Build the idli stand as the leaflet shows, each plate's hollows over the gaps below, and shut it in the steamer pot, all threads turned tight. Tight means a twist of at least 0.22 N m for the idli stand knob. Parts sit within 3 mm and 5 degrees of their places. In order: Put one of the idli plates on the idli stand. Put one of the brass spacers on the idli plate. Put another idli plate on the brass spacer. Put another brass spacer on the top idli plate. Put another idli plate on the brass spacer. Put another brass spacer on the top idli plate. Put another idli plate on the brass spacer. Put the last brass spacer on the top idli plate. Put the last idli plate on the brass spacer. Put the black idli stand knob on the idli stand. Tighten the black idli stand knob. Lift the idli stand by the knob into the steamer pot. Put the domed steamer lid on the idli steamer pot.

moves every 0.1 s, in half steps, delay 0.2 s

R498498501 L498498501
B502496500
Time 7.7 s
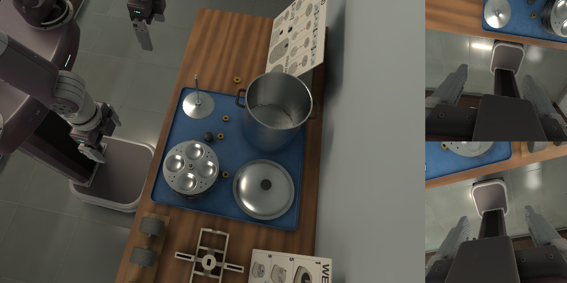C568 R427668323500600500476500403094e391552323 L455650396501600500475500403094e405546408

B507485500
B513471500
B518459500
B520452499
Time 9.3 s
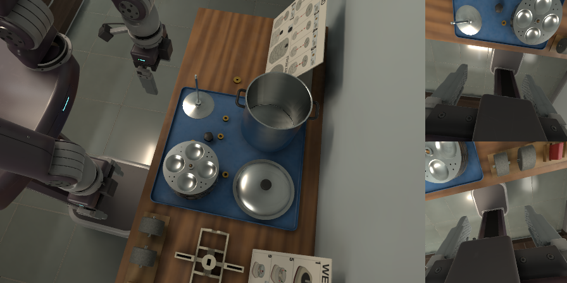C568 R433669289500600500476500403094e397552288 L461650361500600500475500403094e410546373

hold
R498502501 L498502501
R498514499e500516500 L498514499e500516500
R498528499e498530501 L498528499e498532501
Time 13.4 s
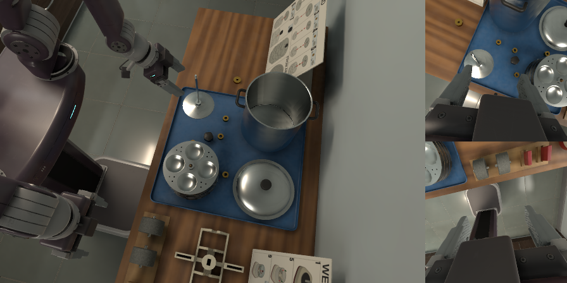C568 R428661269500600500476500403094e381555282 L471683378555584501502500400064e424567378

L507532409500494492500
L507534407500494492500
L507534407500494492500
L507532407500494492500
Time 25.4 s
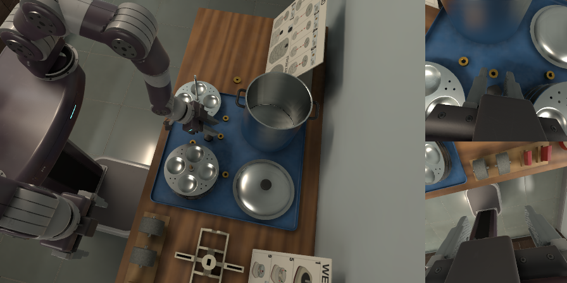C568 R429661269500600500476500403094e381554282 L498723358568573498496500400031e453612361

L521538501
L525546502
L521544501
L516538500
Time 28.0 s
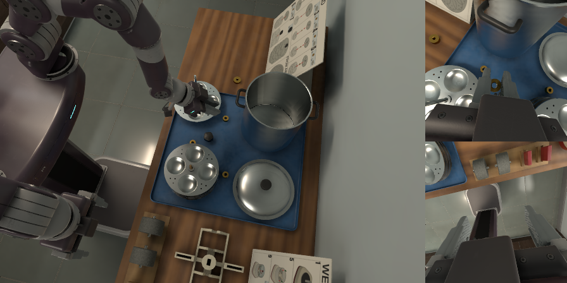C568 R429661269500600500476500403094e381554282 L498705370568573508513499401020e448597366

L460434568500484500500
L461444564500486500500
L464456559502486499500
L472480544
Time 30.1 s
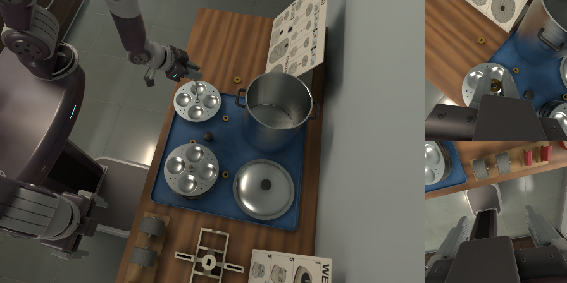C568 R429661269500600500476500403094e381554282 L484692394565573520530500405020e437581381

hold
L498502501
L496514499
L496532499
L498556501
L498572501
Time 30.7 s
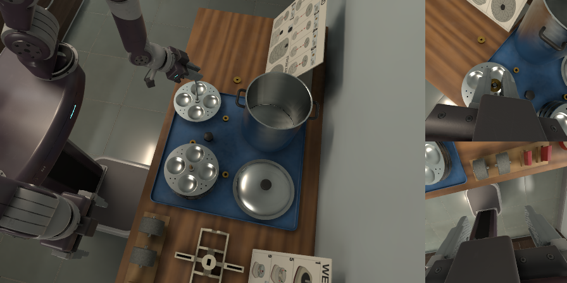C568 R429661269500600500476500403094e381554282 L484694394565573520530500405020e439583382

L496578499
L496582499
L496582499
L496574499
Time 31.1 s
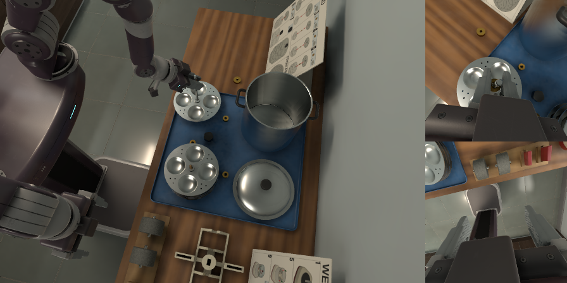C568 R429661269500600500476500403094e381554282 L484709394565573521530500405020e447597382

L496558499
L496538499
L496518499
L496504499500500500512
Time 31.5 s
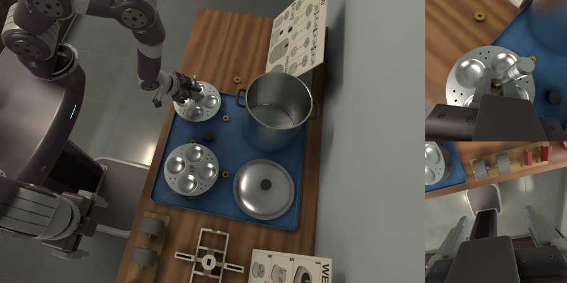C568 R429661269500600500476500403094e381554282 L484725394565573520530500405020e452614382

hold
hold
hold
L500498500
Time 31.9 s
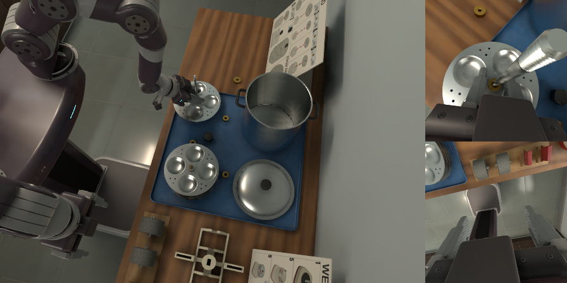C568 R428661269500600500476500403094e381554282 L483728394565573520530500405032e453617382

hold
hold
L496496499
L482488494
L466480488
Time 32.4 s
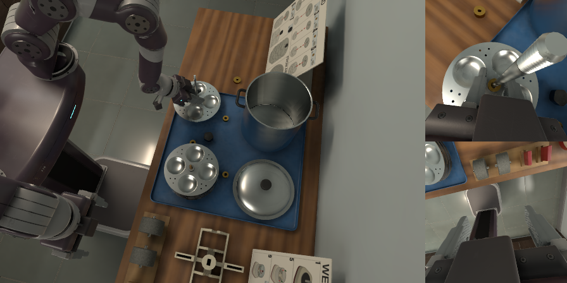C568 R429661269500600500476500403094e381554282 L484728394565573520530500405032e453617382

L455474477500504500500
Re499500498 L451470463500508500503e493482467
L467472438502520499500
L487476417500530500500
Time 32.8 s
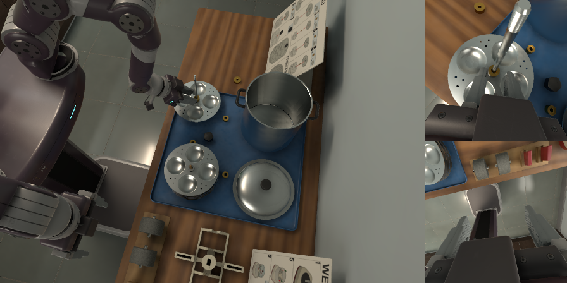C568 R429661269500600500476500403094e381554282 L476723390565573519528500404032e451614379

L498480405500534500500
L504482406499536498500
L506484405499538498500
L507484407498538501500
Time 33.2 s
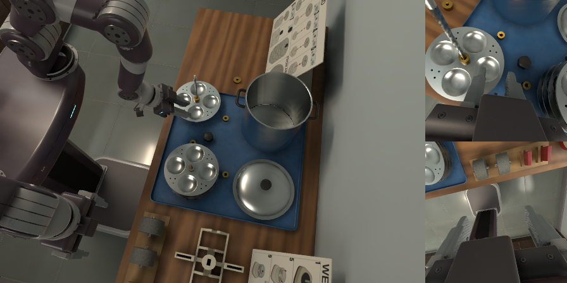C568 R429661269500600500476500403094e381555282 L473718372568573505507500400035e449609367

L508482405498538501500
L506482403500538500500
L506482405500538500500
L506482405498538501500
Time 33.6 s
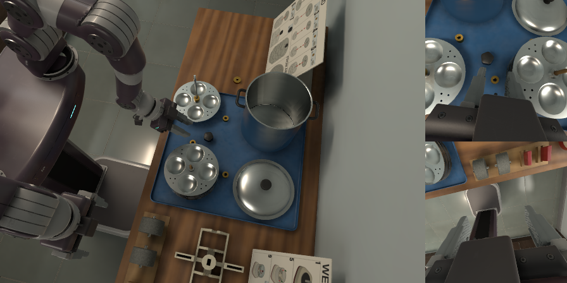C568 R429661269500600500476500403094e381554282 L475715351567573486480500402035e445605357

L507482407498538501500
L504484412498536501500
L503488431498528501500
L502490452500520500500
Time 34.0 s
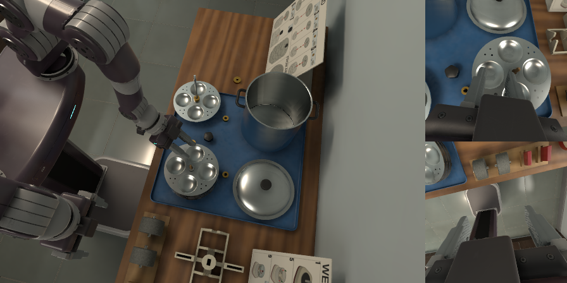C568 R429661269500600500476500403094e381554282 L477711331561573469454501411035e442601349

L500494475
hold
hold
hold
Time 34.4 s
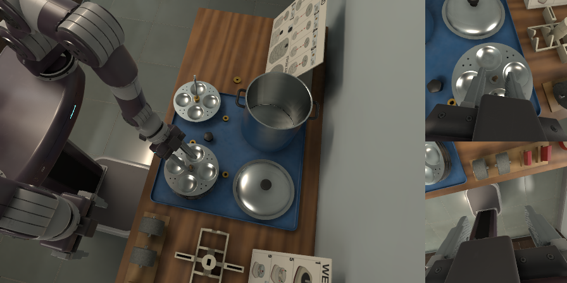C568 R428661269500600500476500403094e381554282 L477710322557573462444501417035e440599346

L502508499
L505520497
L507528494
L506534492
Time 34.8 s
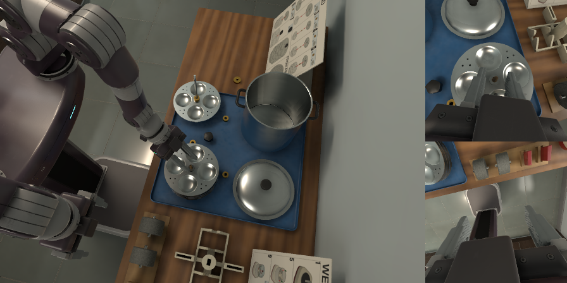C568 R428661269500600500476500403094e381554282 L478711321557573462444500417035e440600346

L507530494
L505522497
L499510498
L498502501
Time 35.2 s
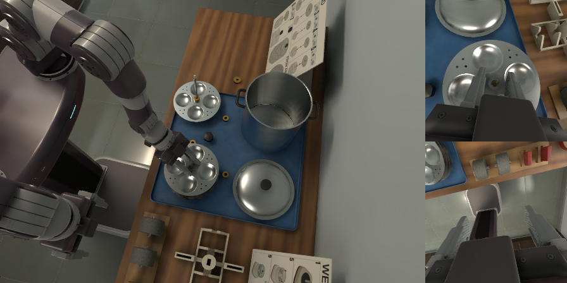C568 R429661269500600500476500403094e381554282 L480718320557573462444500417035e443607344

hold
L498498501500500500465
hold
hold
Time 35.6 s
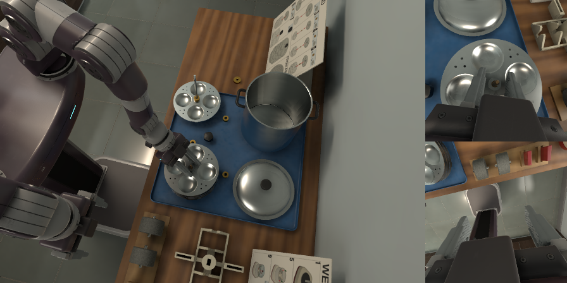C568 R428661269500600500476500403094e381554282 L480720320557573462444500417030e443609344

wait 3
L498478501
L498452501
L500424500
L499404502
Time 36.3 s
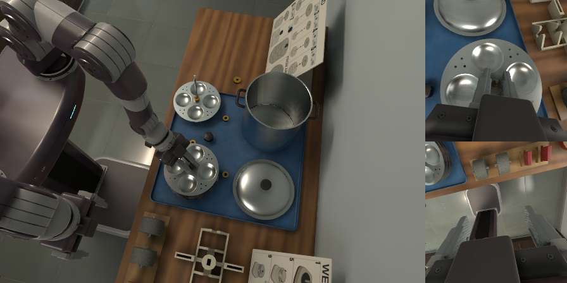C568 R429661269500600500476500403094e381554282 L480718320557573462444500417020e443607344

L499396513498496501500
L501398527498490501500
L504416555500482500500
L505434581500472500500
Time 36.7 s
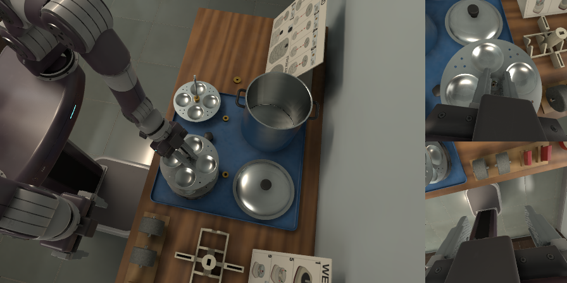C568 R428661269500600500476500403094e381554282 L479699321557573462445500417020e436589349

L505458600500464500500
L505476606502462499500
L505490608502462499500
L504496609502460499500
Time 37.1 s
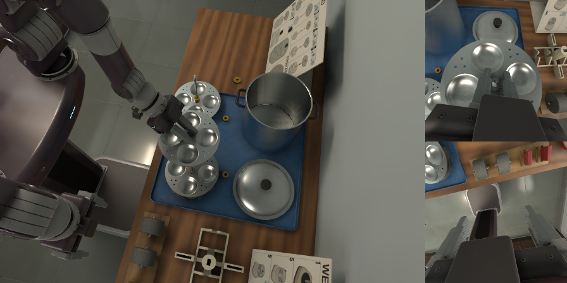C568 R428661269500600500476500403094e381555282 L481684339563573475464499407020e428574362

L504498609502460499500
L504500609502460499500
L502500609502460499500
L502498609502460499500
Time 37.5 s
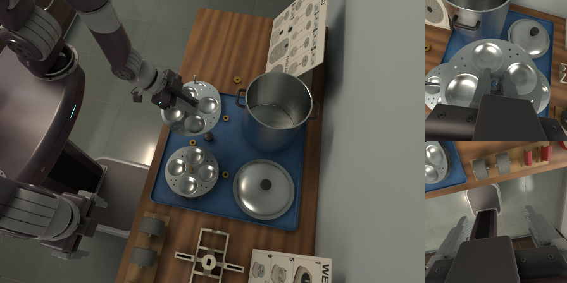C568 R429661269500600500476500403094e381554282 L482683360568573492488499401020e428573368

L501498605500460500500e512502538
Re498502501 L501502597500464500500e517504535
L500510572502474499500
L499516544502484499500
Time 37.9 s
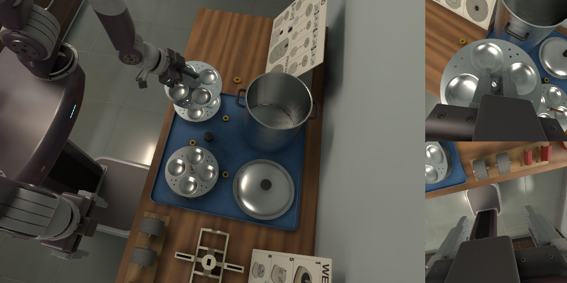C568 R429661269500600500476500403094e381554282 L483683386567573513520499402020e431574379

L497508519
L497502505502496499500
hold
hold
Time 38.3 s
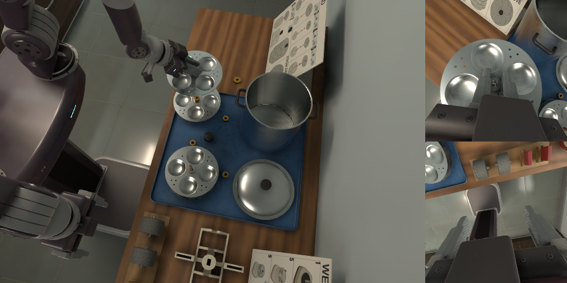C568 R429661269500600500476500403094e381555282 L484686394565573520530500405020e433576381

hold
L496500501
L496504501
L496508499
